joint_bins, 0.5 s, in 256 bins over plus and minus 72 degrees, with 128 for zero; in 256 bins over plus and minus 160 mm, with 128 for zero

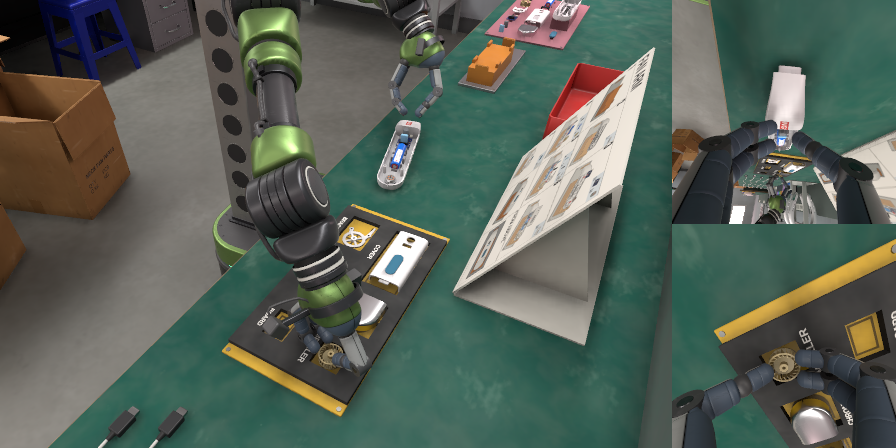R joints 56 47 28 29 -43 133, 493 -763 17, 0 0 -100, -91 42 0, 20, tips 0 -18 128, 12 19 131, -12 20 131. L joints -52 -2 104 -24 -56 -103, 399 -186 75, 8 -56 -83, 99 13 0, 16, tips 0 17 145, 12 -16 146, -12 -16 146. Torso joints 609. Base. Camera 676 -1121 603, -33 68 -66, 90 43 0

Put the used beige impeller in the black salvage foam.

128 128 127 128 128 128 11 128 128 128 128 128 128 128 128 128 128 128 128 128 128 128 33 128 128 128 128 128 128 128 128 128 128 128 128 128
